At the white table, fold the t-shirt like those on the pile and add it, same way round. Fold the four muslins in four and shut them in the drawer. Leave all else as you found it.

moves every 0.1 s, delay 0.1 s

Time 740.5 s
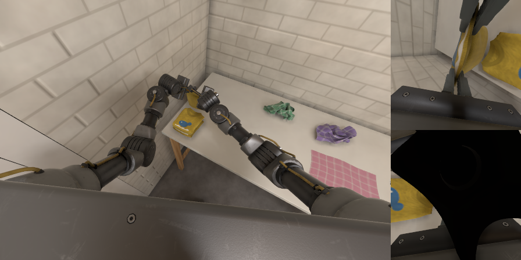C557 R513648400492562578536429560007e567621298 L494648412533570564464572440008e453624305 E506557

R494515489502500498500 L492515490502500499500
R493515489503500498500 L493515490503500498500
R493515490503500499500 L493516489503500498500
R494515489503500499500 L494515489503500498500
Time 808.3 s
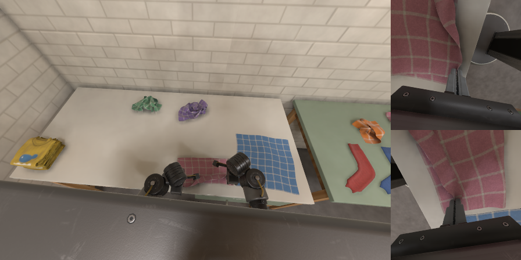C557 R548700304500600500509500600002e565646230 L485700292500600500491500400002e438645233 E506557

hold
hold
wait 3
R500497500502500500500 L500495500502500500500
R500494501503500500500 L500488501503500500500
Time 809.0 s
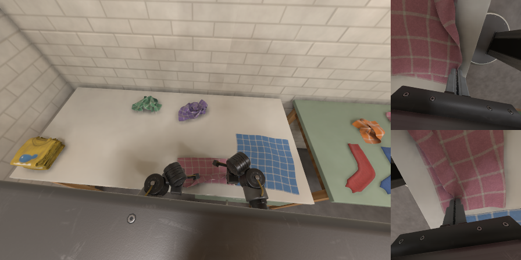C557 R548700304500600500509500600002e565646230 L485700292500600500491500400002e437645233 E506557

R500490502505500499500 L500482503505500499500
R500487502506500499500 L501478504506500499500
R501485503508499500500 L501475507507500499500
R500485505508499500500 L500474509508500499500
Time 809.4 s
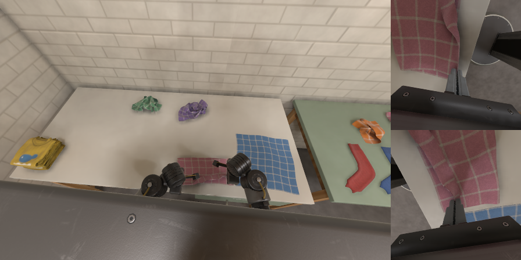C557 R548696305501600507509493599002e568646228 L485694293501600507491507401002e435645232 E506557

R500485507508500499500 L500473510508500499500
R501485507507500499500 L500474512507500500500
R501485508507500500500 L501474515507500500500
R501485510507500500500 L501474517507500499500
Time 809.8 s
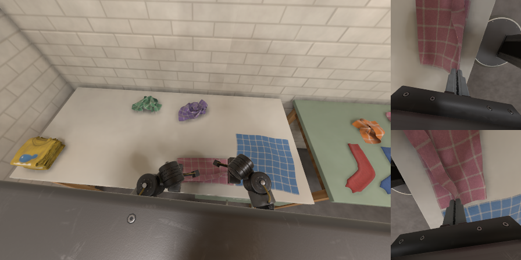C557 R549689307502598519508481598002e574646227 L485681298501598519491519402002e432645236 E506557

R501486512507500500500 L501476518507500499500
R501487512507500499500 L501478520507500499500
R501489512506500499500 L500482522505500500500
R502492513504500500500 L501485523503500500500
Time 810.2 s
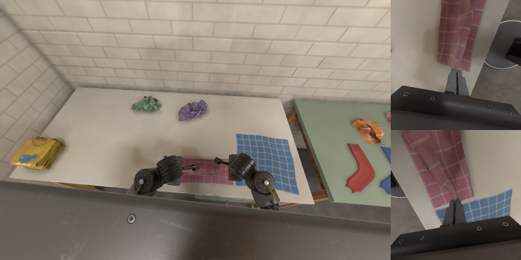C557 R549684312502596528508472596002e579646229 L485672305503596528492528404002e433646240 E506557

R501493514 L501488524502500500500
R501494515 L501489525
R501494516 L500490527
R502494516 L501491528
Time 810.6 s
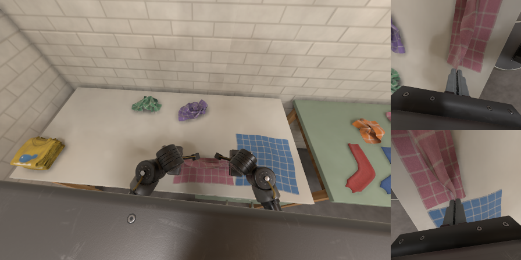C557 R549681317502595531509469595002e577646233 L485667315503595531491531405002e438646246 E506557

R502495517 L501493528
R502497517 L501493529
R502498517 L501496528
R501498516 L501498527500500500500
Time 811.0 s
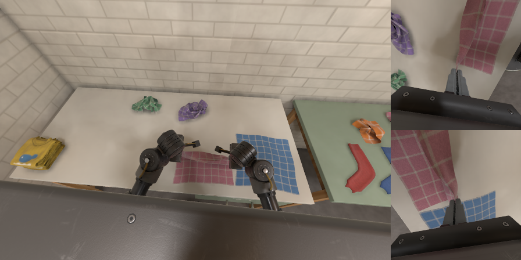C557 R550679324502595531508469595002e573646238 L486664327503595531491531405002e445646254 E506557

R501500516499500500500 L501501527499500500500
R501502515497500500500 L501503527498500500500
R501503516497500500500 L501505528497500500500
R502504516497500500500 L501507528497500500500
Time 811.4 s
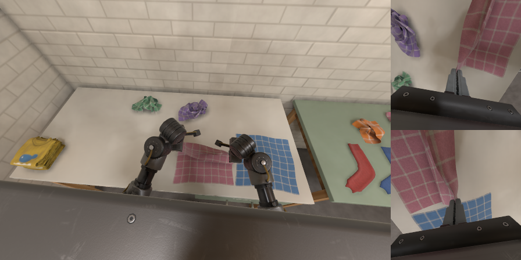C557 R551679332502596528508472596002e570645247 L486664340503596528491528404002e451644265 E506557

R502505516498500500500 L501509527497500500500
R501506515497500500500 L500510526497500501500
R501506514497500500500 L500510524498500501500
R501506514497500500500 L501511523498500500500
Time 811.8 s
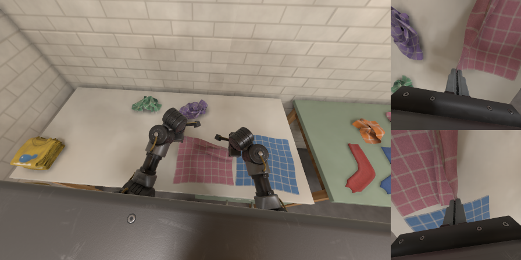C557 R551682338502597524508476597002e568644254 L486668351502597523491523403002e453641275 E506557

R502508513497500500500 L501513522497500500500
R501509512496500501500 L501515520496500500500
R501511511495500501500 L501517519495500501500
R501512511495500500500 L501520518495500501500
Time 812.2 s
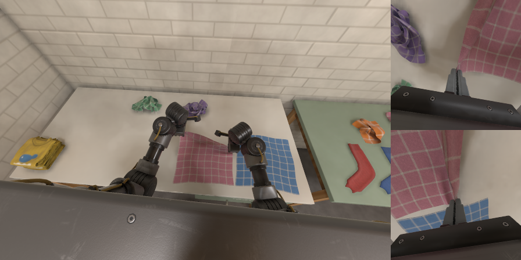C557 R552685343502598519509480598002e567642259 L487673359502598519491519402002e455638281 E506557

R501513510495500500500 L500522518495500500500
R501513509495500501500 L500523516495500500500
R501512508495500501500 L501523514495500500500
R501511507494500500500 L501523512495500501500
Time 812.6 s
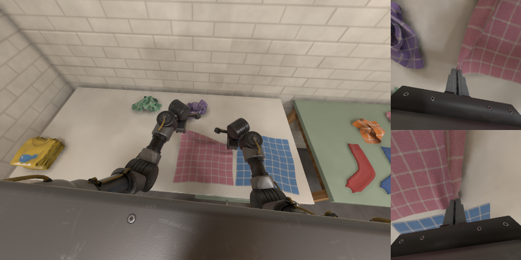C557 R552690347501599512509488599002e567640266 L487682367501599511491511401002e456634290 E506557

R500509506494500500500 L500522510494500501500
R500507505494500501500 L500521509495500500500
R500506504495500501500 L500517506496500500500
R500504502497500500500 L500513504497500500500
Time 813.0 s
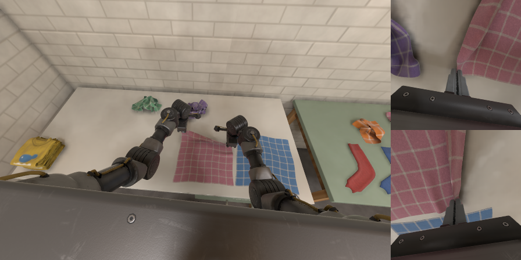C557 R552694350500600503509497600002e566637273 L487692371500600503491503400002e457628299 E506557

L500506502
L500502500
hold
hold
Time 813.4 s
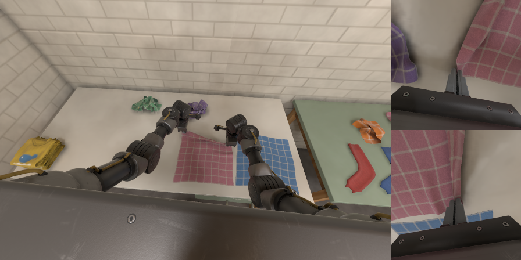C557 R552695351500600501509499600002e566636276 L487695372500600500491500400002e457625302 E506557

R500500500499500500500
hold
hold
hold
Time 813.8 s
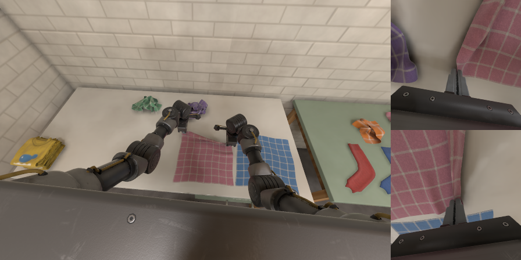C557 R552695351500600500509500600002e566636276 L487695372500600500491500400002e457625302 E506557

hold
hold
R501500502 L500500501
R502501504 L500501502
R502501507 L500502502
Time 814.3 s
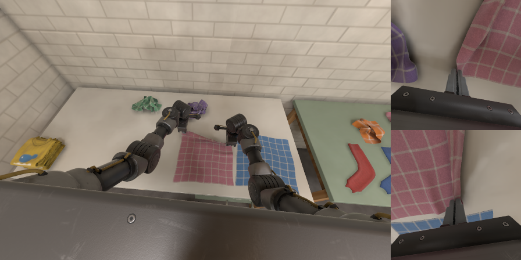C557 R553696351500600500509500600002e566635277 L487696373500600500491501400002e458625303 E506557

R502502508 L500503502
R502502509 L500503503
R502504508 L500503504499499500500
R501504508 L500504503
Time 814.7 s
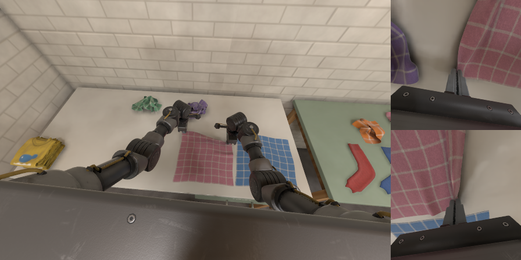C557 R554697355500600500509500600002e567633281 L487697374500600500491500400002e458623305 E506557

R501505508 L501504502
R501506506 L501504502
R500507505500501500500 L500504502
R500508503 L500503502
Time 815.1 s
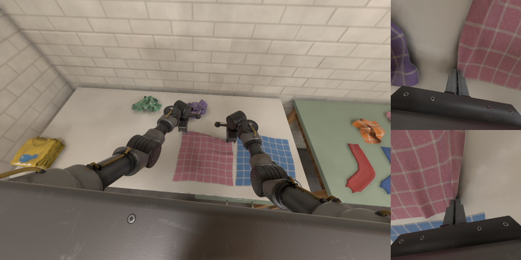C557 R554698358500600500509500600002e568632284 L487699375500600499492499400002e458622307 E506557

R500507502 L500503502
R500504501
hold
hold
